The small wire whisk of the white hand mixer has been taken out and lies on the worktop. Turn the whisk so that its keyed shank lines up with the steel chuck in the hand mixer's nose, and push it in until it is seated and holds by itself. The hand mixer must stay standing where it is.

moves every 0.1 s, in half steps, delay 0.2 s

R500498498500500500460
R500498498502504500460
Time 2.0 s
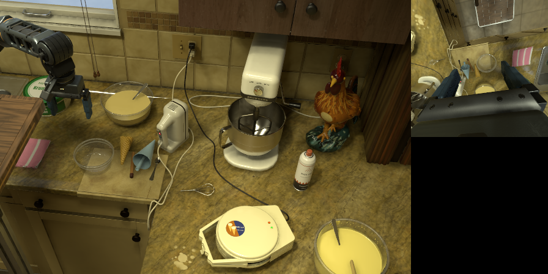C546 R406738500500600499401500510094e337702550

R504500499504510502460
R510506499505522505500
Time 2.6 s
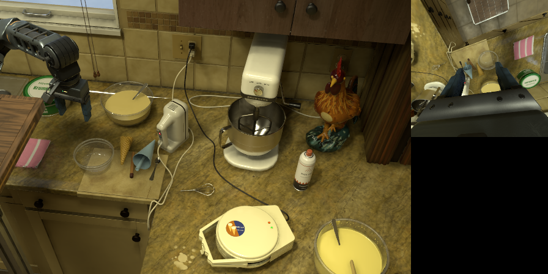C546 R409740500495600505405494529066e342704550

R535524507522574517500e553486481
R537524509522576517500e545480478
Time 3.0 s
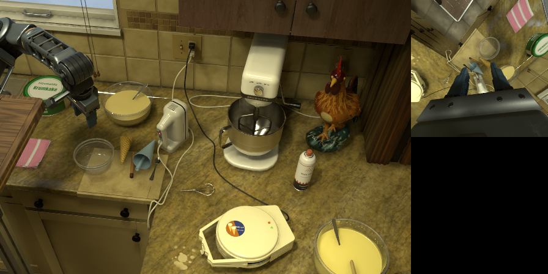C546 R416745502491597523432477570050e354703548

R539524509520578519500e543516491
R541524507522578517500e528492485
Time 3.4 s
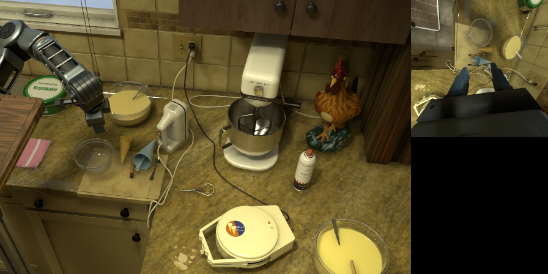C546 R425752505496591540483459590050e363703544

R544524506520576519500e516512500
R544524506520578519500e512516504
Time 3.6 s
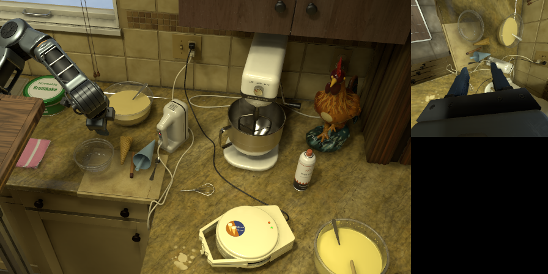C546 R429754505502588548511452587050e365700542

R544524506522578519500e505518507
R544524504522576517500e505528511
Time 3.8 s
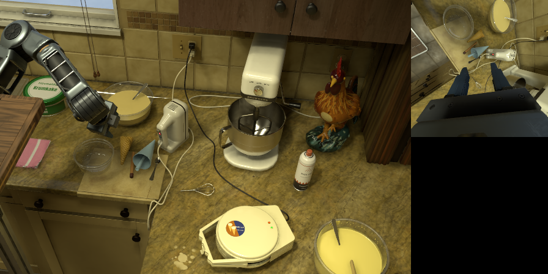C546 R434757506511585552538448577050e367701542

R546530502520576519500e500536516
R548538500520576519500
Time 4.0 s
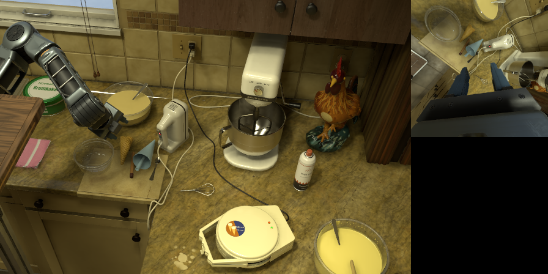C546 R439760507521581554561446558050e368703542

R550548500522578519500
R554558501522578517500
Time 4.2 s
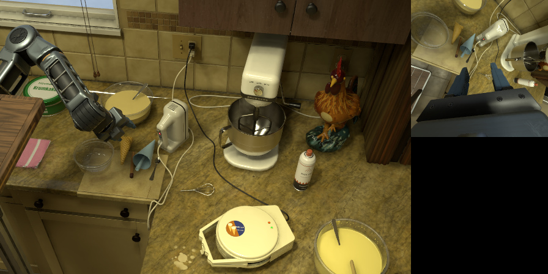C546 R444764507530580553577447536050e369707544

R556570501520576517500e494534515
R558578501520576519500
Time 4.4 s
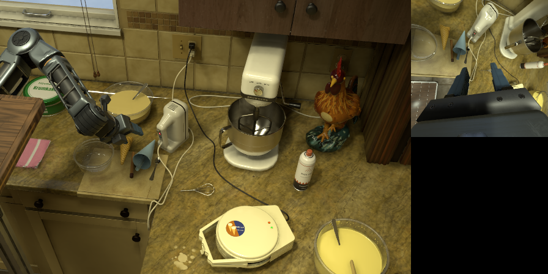C546 R450770507539578549587451508050e369710545

R561584500520578519500
R561588500520578519500
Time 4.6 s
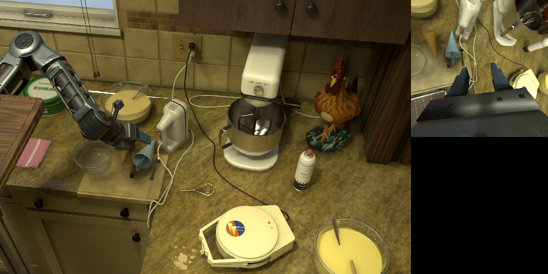C546 R456778507547577542588457480050e368714547

R561588500520576519500e509534505
R559588499520576519500e516524498
